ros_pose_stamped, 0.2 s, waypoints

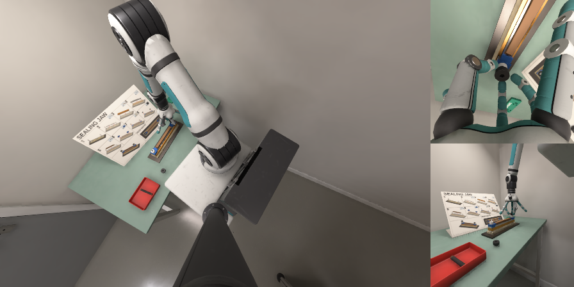R 496 -82 98, 0 0 -100, 95 -31 0, 35, tips 0 -26 146, 111 -36 131, 15 21 146, -15 21 146, -111 -36 131. Base. Camera -24 141 927, 21 -29 -93, -81 -59 0
pose: {position: {x: 0.4960, y: -0.0825, z: 0.0984}, orientation: {x: 0.810, y: 0.587, z: -0.001, w: 0.002}}
gripper: {position: 0.0354}
thumb: {thumb_x: 0.0000, thumb_y: -0.0258, thumb_z: 0.1463}
index: {index_x: 0.1112, index_y: -0.0359, index_z: 0.1308}
middle: {middle_x: 0.0149, middle_y: 0.0209, middle_z: 0.1463}
ring: {ring_x: -0.0152, ring_y: 0.0207, ring_z: 0.1462}
little: {little_x: -0.1106, little_y: -0.0361, little_z: 0.1312}
base: {forward: 0.0000, left: 0.0000, turn_left: 0.000}

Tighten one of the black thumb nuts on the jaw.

pose: {position: {x: 0.4961, y: -0.0826, z: 0.0981}, orientation: {x: 0.654, y: 0.757, z: -0.001, w: 0.002}}
gripper: {position: 0.0352}
thumb: {thumb_x: 0.0000, thumb_y: -0.0251, thumb_z: 0.1463}
index: {index_x: 0.1128, index_y: -0.0366, index_z: 0.1291}
middle: {middle_x: 0.0154, middle_y: 0.0204, middle_z: 0.1462}
ring: {ring_x: -0.0153, ring_y: 0.0208, ring_z: 0.1462}
little: {little_x: -0.1132, little_y: -0.0369, little_z: 0.1286}
base: {forward: -0.0001, left: 0.0000, turn_left: 0.000}
